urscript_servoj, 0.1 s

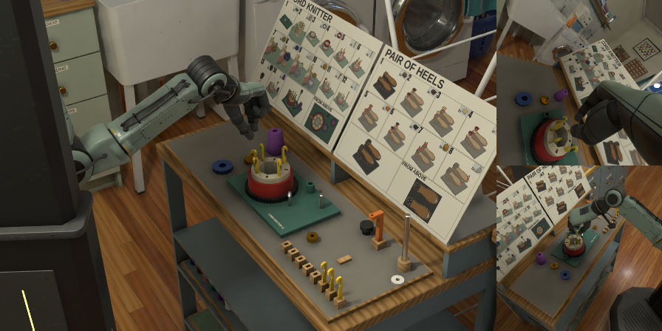R joints 63 1 113 20 -73 -43, 373 -415 206, 3 -24 -97, 92 -38 12, 1, tips 20 41 148, 22 71 150, 8 52 88, -14 48 79. Torso joints 786. Base. Camera -1246 -460 1202, 83 3 -56, 0 -100 -5
servoj([1.1032, 0.0128, 1.9771, 0.3418, -1.2708, -0.7503])
rq_move(252)
set_thumb([0.020, 0.041, 0.148])
set_index([0.022, 0.071, 0.150])
set_middle([0.008, 0.052, 0.088])
set_ring([-0.014, 0.048, 0.079])
set_torso([0.786])
set_base([0.000, 0.000, 0.0000])

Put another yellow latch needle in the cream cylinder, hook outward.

servoj([1.2625, 0.0548, 1.9865, 0.4897, -1.4355, -0.9552])
set_index([0.021, 0.070, 0.150])
set_middle([0.008, 0.052, 0.089])
set_ring([-0.014, 0.049, 0.079])
set_base([0.000, 0.000, -0.0003])
